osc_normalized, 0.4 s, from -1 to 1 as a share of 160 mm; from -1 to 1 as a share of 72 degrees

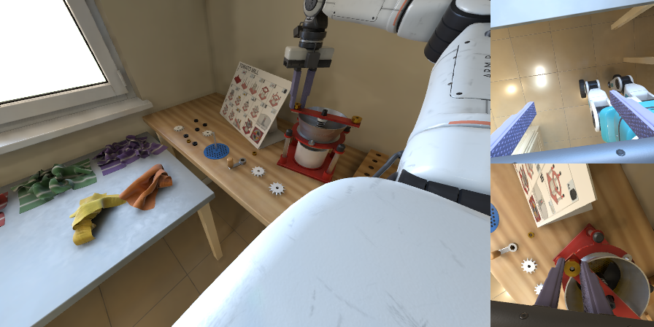R 392 -593 226, 0 0 -100, -66 -75 0, 27. L 257 270 308, 0 0 -100, 0 -100 0, 128. Base. Head -46 43. Camera 128 -59 468, 51 -52 -68, -72 -70 0

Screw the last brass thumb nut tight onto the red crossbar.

[0.000, 0.000, 0.000, -0.002, 0.002, -0.265, 0.72, 0.000, 0.000, 0.000, 0.000, 0.000, 0.000, -1.00, 0.000, 0.000, 0.000, 0.000, 0.000]
